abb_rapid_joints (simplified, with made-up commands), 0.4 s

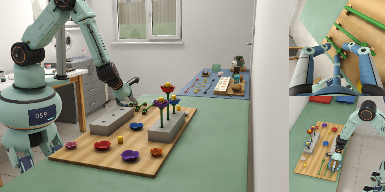R joints -19 37 114 74 42 16, 361 315 40, -14 67 -73, 39 -64 -66, 35, tips 0 -25 147, 22 13 147, -22 13 147. Torso joints 255. Base. Camera 1316 -598 406, -67 70 -25, 73 68 -3
MoveAbsJ [-18.8,37.1,114.0,73.7,41.8,15.9], v10, fine, tool0;
g_MoveTo 34.7;
Set_thumb [0.0,-25.5,146.8];
Set_index [21.8,12.8,146.7];
Set_middle [-21.8,12.8,146.7];
Set_torso [255.2];
Set_base [0.0,0.0,0.0];

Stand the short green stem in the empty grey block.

g_MoveTo 8.2;
Set_thumb [0.0,-17.4,146.3];
Set_index [14.1,8.3,145.9];
Set_middle [-14.1,8.3,145.9];
